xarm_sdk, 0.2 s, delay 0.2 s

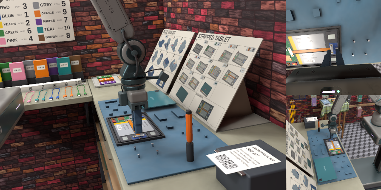R 515 10 41, 0 0 -100, 6 -100 0, 14. Base. Camera 405 -747 359, 17 95 -28, 98 -19 -8
arm.set_servo_cartesian([514.7, 10.4, 40.7, 179.9, 0.2, 3.4])
arm.set_gripper_position(105)
base.move(0.0, 0.0, 0.0)

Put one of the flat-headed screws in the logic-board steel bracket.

arm.set_servo_cartesian([493.6, -52.7, 46.2, 179.9, 0.3, 3.3])
